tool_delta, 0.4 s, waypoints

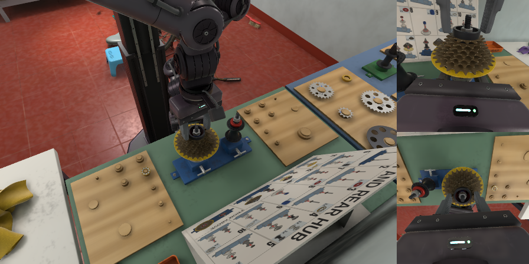R -4 468 366, 0 100 0, -85 0 -53, 54. L -4 554 368, 24 20 -95, -97 0 -25, 46. Base. Camera 653, 0 80 61, 100 0 0

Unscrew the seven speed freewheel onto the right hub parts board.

R499499501500500500500 L499501500500500500500 B500500500
